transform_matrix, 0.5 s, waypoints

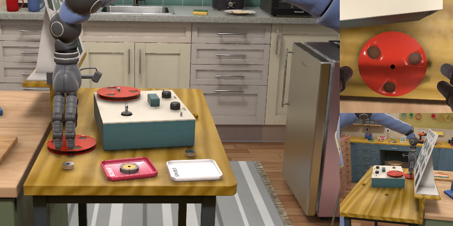R 857 148 46, 0 1 -100, -23 97 1, 137, tips 0 -81 176, 15 79 178, -15 79 178. Base. Camera 355 1443 512, 18 -94 -29, -98 -19 2
matrix: -0.974 -0.228 -0.002 0.857 -0.228 0.974 0.009 0.148 0.000 0.009 -1.000 0.046; gripper: 0.137; thumb: 0.000 -0.081 0.176; index: 0.015 0.079 0.178; middle: -0.015 0.079 0.178
base: 0.000 0.000 0.000

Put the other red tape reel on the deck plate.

matrix: -0.974 -0.228 -0.002 0.854 -0.228 0.974 0.009 0.141 0.000 0.009 -1.000 0.020; gripper: 0.128; thumb: 0.000 -0.077 0.177; index: 0.015 0.076 0.178; middle: -0.015 0.075 0.178
